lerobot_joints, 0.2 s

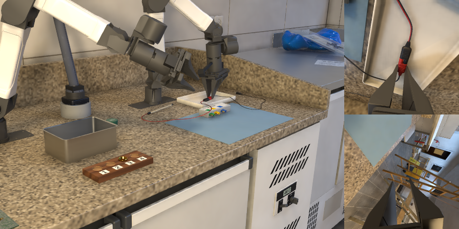R joints 43 18 102 -4 83 60, 419 118 162, 57 70 -43, -11 58 81, 32. L joints -63 -5 132 46 91 37, 182 489 17, 4 11 -99, -98 -18 -6, 16. Camera 1181 -744 428, -67 68 -30, 71 70 2
{"right_j1.pos": 43.3, "right_j2.pos": 17.6, "right_j3.pos": 101.9, "right_j4.pos": -3.7, "right_j5.pos": 83.0, "right_j6.pos": 59.9, "right_grip.pos": 42, "left_j1.pos": -63.3, "left_j2.pos": -4.6, "left_j3.pos": 132.1, "left_j4.pos": 45.8, "left_j5.pos": 90.8, "left_j6.pos": 37.5, "left_grip.pos": 21}

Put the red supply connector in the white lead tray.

{"right_j1.pos": 43.3, "right_j2.pos": 17.6, "right_j3.pos": 101.9, "right_j4.pos": -3.7, "right_j5.pos": 83.0, "right_j6.pos": 59.9, "right_grip.pos": 42, "left_j1.pos": -63.2, "left_j2.pos": -4.5, "left_j3.pos": 132.4, "left_j4.pos": 45.2, "left_j5.pos": 90.9, "left_j6.pos": 37.5, "left_grip.pos": 41}
